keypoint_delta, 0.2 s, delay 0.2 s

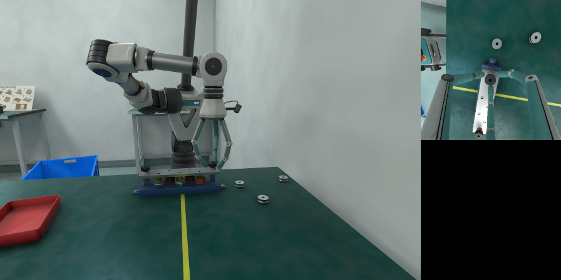R 9 242 687, 0 100 1, -19 0 -98, 35, tips 0 -24 199, 21 12 199, -21 12 199. Base. Camera 329, 0 24 97, 100 0 0

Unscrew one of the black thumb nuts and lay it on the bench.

R500499501533500460468500538t500504500i496497500m504498500 B500500500
